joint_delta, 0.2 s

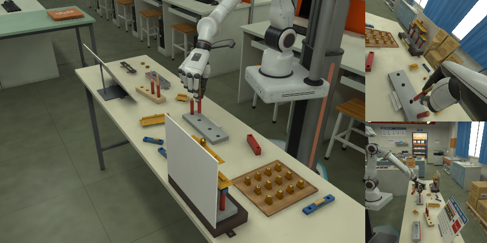R joints -18 5 127 48 29 -85, 514 248 137, 0 4 -100, 65 76 3, 2, tips 21 49 176, 23 80 178, 10 64 90, -14 60 80, -31 60 72. Torso joints 476. Base. Camera 788 1483 781, -14 -84 -52, -98 18 -2

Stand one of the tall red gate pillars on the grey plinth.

R501522513588481417498t501512496i502488496m500500500r500500500l501500500 B500500500
